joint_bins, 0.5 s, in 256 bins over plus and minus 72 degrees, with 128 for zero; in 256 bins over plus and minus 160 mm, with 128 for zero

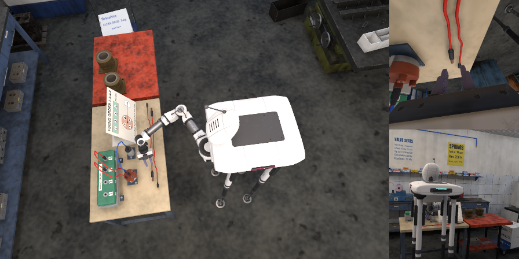R joints 72 90 -100 102 123 -71 101, 684 -56 109, -11 57 -81, -98 -18 1, 30. Torso joints 683. Base. Camera 352 579 2018, -2 -42 -91, -99 12 -3

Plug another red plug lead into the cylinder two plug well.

136 114 120 131 128 145 132 69 129 128 128 128
